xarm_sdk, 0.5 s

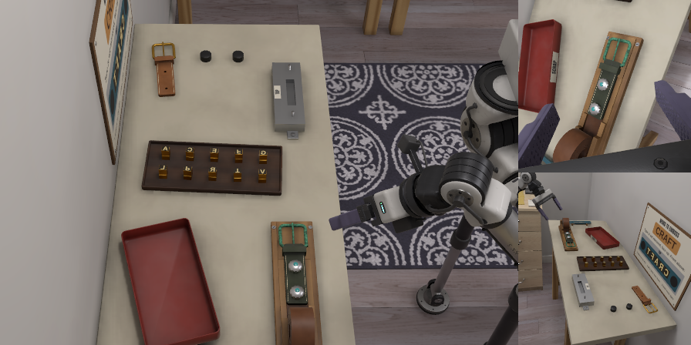R 526 206 972, 55 -30 -78, -79 -50 -37, 96. Camera 757 931 1990, -5 -63 -78, -100 5 3
arm.set_servo_cartesian([526.1, 205.8, 971.6, -154.9, -30.4, -71.1])
arm.set_gripper_position(740)

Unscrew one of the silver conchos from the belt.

arm.set_servo_cartesian([617.2, 228.8, 944.6, -166.1, -0.5, -118.1])
arm.set_gripper_position(247)
